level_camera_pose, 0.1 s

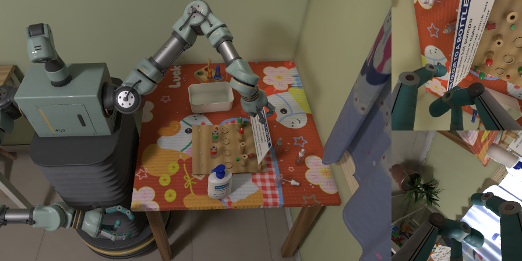R -267 1043 433, 91 40 0, 40 -91 0, 48, tips 0 29 103, 29 17 147, -30 16 147. L 213 873 795, 35 90 24, -65 42 -63, 39, tips 0 -29 102, 23 -13 147, -23 -13 147. Base. Camera 1102, -2 77 64, 100 3 0
R433761358591540500540409500048t500500500i500500500m500500500 L553718449535590524435542437039t500500500i500500500m500500500 B500500500

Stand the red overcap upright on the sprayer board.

Rt500500499i500500501m500500501 L546730440542590514417544465039
